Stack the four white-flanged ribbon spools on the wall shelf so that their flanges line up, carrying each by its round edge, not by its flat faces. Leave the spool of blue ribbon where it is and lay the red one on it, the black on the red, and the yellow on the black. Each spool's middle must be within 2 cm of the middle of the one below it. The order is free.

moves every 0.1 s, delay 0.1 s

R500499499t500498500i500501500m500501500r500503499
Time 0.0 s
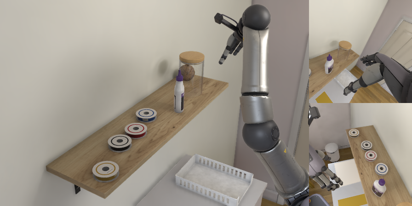C528 R553599519459589520538496592081t513490603i518589604m503590605r489590602e566627451

Rt500496499
hold
Rm500501500
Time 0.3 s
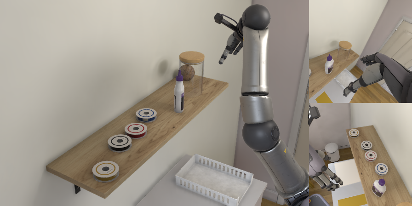C528 R553599519459589520538496592081t512488603i518589604m503590605r489592602e566627451

hold
hold
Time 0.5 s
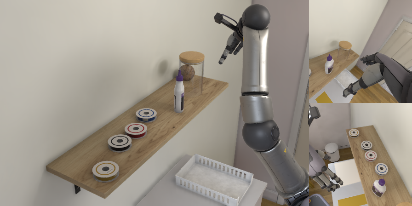C528 R553599519459589520538497592081t513486602i518589604m503591605r489593601e566626451

Ri500502499
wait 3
Ri500503499
hold
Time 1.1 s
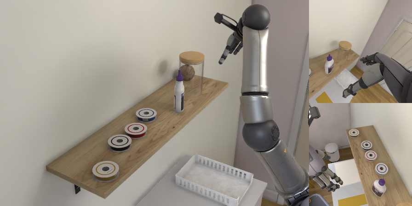C528 R553599519459589520538497592081t513486602i518587605m503591605r489593601e566626451

R501499497
hold
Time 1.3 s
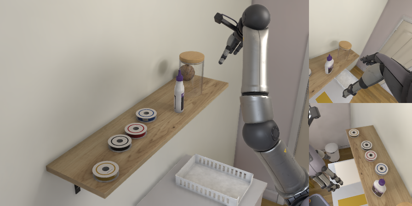C528 R553599519459589520538497592081t513486602i518589604m503591605r489593601e566626451

hold
hold
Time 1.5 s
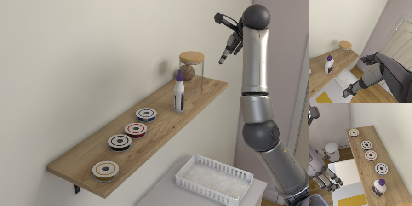C528 R553599519459589520538497592081t513486602i518590604m503591605r489593601e566627451

R500499498
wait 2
R494504498
R486511497500499500500
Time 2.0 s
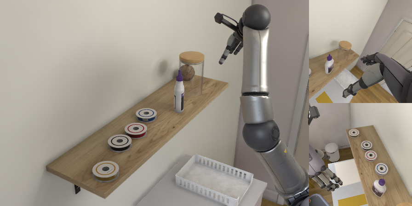C528 R553599519459589520538497592081t513486602i518590604m503591605r489593601e566626451

R473521495501495501500
R461530494502490502500e478522480
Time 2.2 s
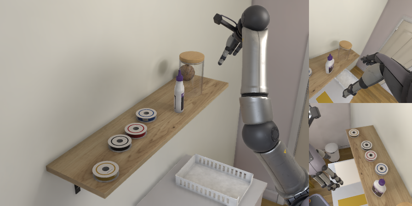C528 R552600519459589520538497592081t513486602i518590604m503591605r489593601e565627450

R453537492502485504500e471531481
R448541492502481505500e467536486
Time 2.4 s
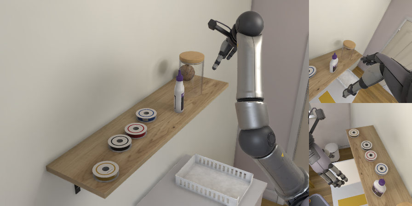C528 R546604518458589519534496594081t513486602i518590604m503591605r489593601e562630447

R447542493503479506500e467539489
R447542494503477506500e471539491
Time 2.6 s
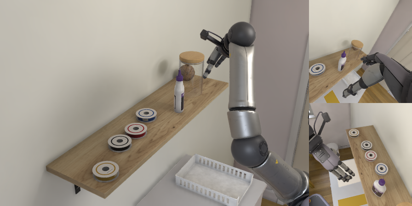C528 R538611517454587515525496597081t513486602i518590604m503591605r489593601e557636445

R447542493503477506500e473540493
R447542493503477506500e477538495
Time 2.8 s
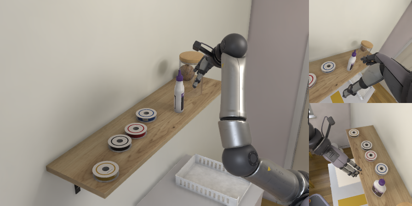C528 R529618516449586511513495599081t513486602i518590604m503591605r489593601e552642443

R446543493503477506500e480538495
R446543493503477507500e481538499
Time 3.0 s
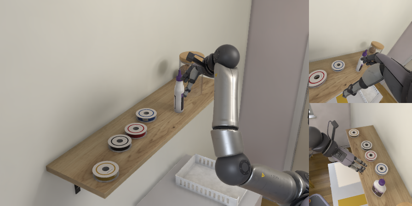C528 R520625515446584505500494600081t513486602i518590604m503591605r489593601e548648442

R446543493503477507500e484536498
R447542493503477507500e485536501
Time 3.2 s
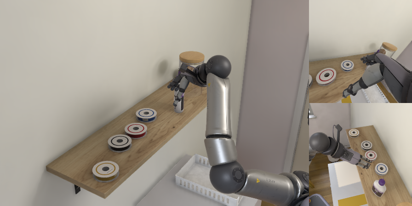C528 R511632514443582500488492599081t513486602i518590604m503591605r489593601e545654442

R448541494503478506500e485539507
R451539494503480506500e484543515
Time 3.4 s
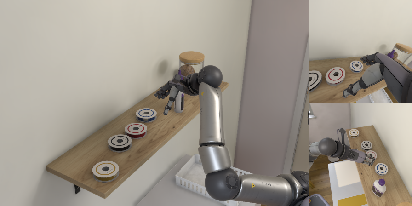C528 R502639513440580493475489596081t513486602i518590604m503591605r489593601e542660441

R460532495502485504500e487540515
R470524496e492530510
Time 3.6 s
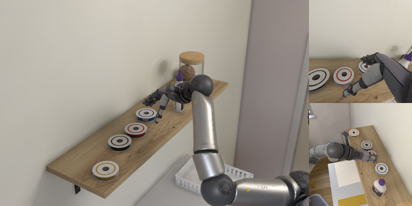C528 R494645512439578488465487593081t513486602i518590604m503591605r489593601e540667443

R483513496e496517505
hold
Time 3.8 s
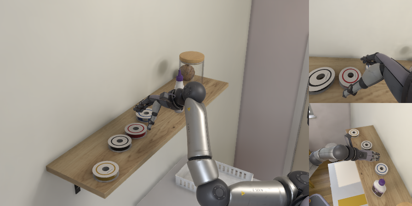C528 R488650511438577484459485590081t513486602i518590604m503591605r489593601e538673446

hold
hold
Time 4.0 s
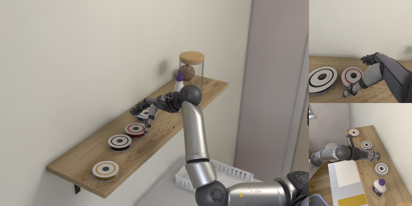C528 R486652511438577484458485589081t513486602i518590604m503591605r489593601e538674446

hold
hold
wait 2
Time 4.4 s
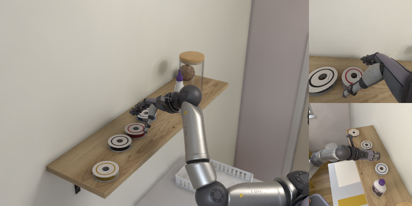C528 R486652511438577484458485590081t513486602i518590604m503591605r489593601e538674446

R502498499
hold
hold
R501499499
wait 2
R499504498
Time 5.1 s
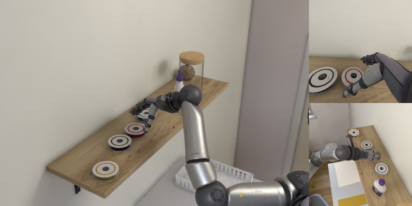C528 R486652511438577484458485590081t513486602i518590604m503591605r489593601e538674446

R496508497
R494514495e499514498
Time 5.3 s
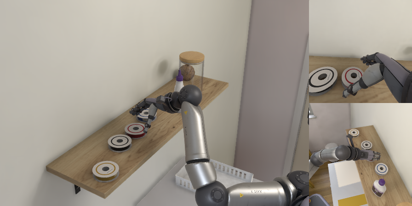C528 R486652511438577484458485590081t513486602i518590604m503591605r489593601e538674446

R492516495e498521501
R493515495e498520502
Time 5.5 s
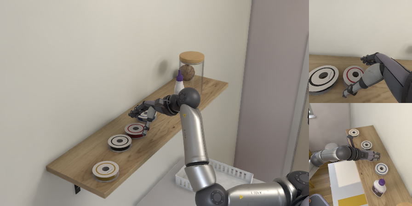C528 R485655510438577484458485590081t513486602i518590604m503591605r489593601e538676446

R494512496
hold
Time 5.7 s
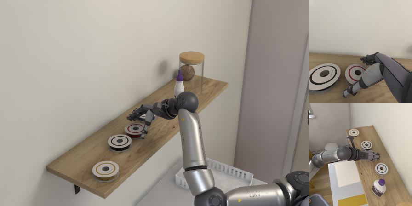C528 R483657510438577484458485590081t513486602i518590604m503591605r489593601e537680446

R499503497
hold
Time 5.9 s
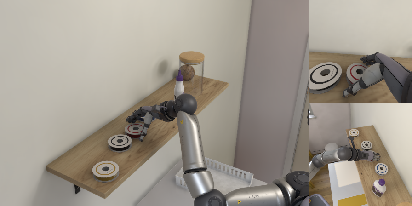C528 R482659509438577484458485590081t513486602i518590604m503591605r489593601e537681446

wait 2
Rt501509502r500496501
R501499499t502510503r500492502
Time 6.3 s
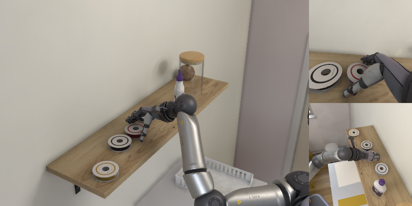C528 R482659509438577484458485590081t513486602i518590604m503591605r489593601e537682446

Rt502510502r499492502
Rt501509501r499492502
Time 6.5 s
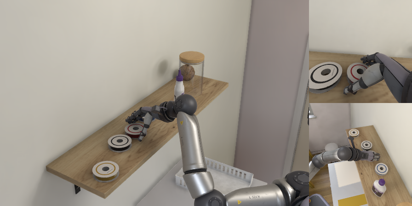C528 R482659509438577484458485590081t513492604i518590604m503591605r489589602e537682446

Rr500492501
Rt501507500r500492501
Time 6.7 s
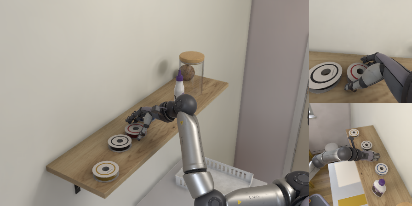C528 R482659509438577484458485590081t514497605i518590604m503591605r489584603e537682446

Rt501507500r501492501
Rt501508500r501492501
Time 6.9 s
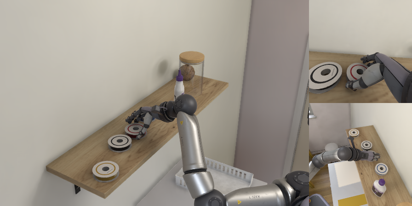C528 R482659509438577484458485590077t515501605i518590604m503591605r489580604e537682446

Rt501510500
Rt500512500r501492500
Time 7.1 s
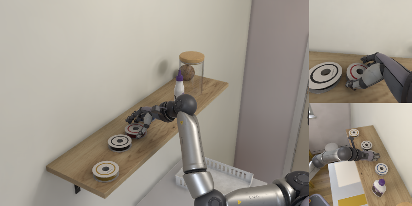C528 R482659509438577484458485590076t516502604i518590604m503591605r489579604e537682446

Rt500514500
Rt499517499
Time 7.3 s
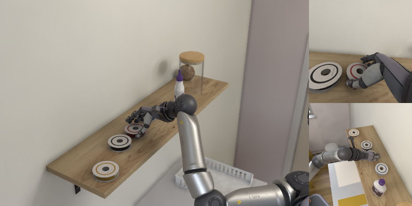C528 R482659509438577484458485590075t517503604i518590604m503591605r489580604e537682446

Rt499519499
hold
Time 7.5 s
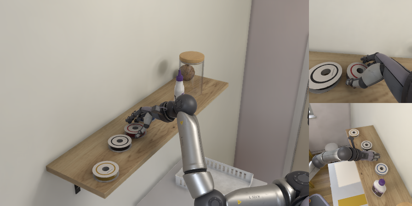C528 R482659509438577484458485590072t518506605i518590604m503591605r488581604e537682446

R502496501500501500500
R503490504500503500500
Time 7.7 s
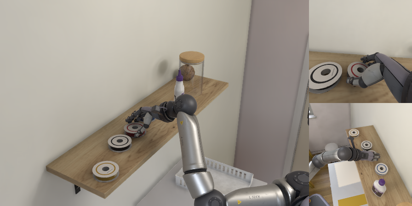C528 R482659509438577484458485590070t519508605i518590604m503591605r488583603e537682446

R505483509500507500500
R507477514500513501500
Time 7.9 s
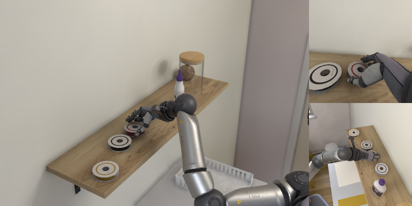C528 R483658510438577484459485590069t519509605i518590604m503591605r488583603e537681446

R508478520500518501500
R510483525500521501500
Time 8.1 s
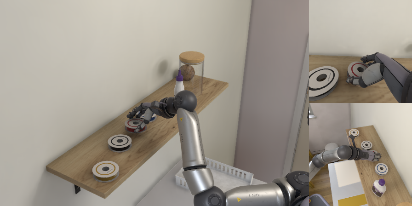C528 R483655512437577487464486592069t519509605i518590604m503591605r488584603e537679447

R510489529500522500500
R511495532500523500500
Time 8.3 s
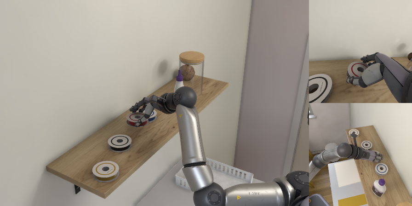C528 R484652516436577494474485596069t519509605i518590604m503591605r488584603e537678449

R511498533500523500500
R511500533500523500500e499498511
